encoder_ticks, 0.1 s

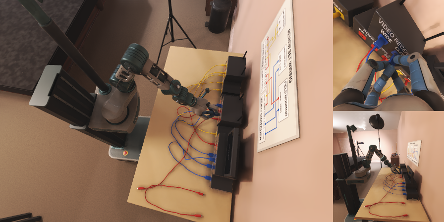R joints -69 85 27 117 -7 -9 79, 640 45 108, 71 -8 -70, -8 -100 4, 0, tips 0 -9 158, 31 0 158, 0 10 158, 8 0 142. Torso joints 574. Base. Camera 506 -336 1064, -13 36 -92, 99 11 -10
1266,3016,2354,3384,1968,1943,2947,0,0,-9,158,31,0,158,0,10,158,8,0,142,574,0,0,2048

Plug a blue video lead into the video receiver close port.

1261,3001,2356,3376,2001,1955,2958,0,0,-1,154,31,0,158,0,0,152,7,0,143,574,0,0,2048
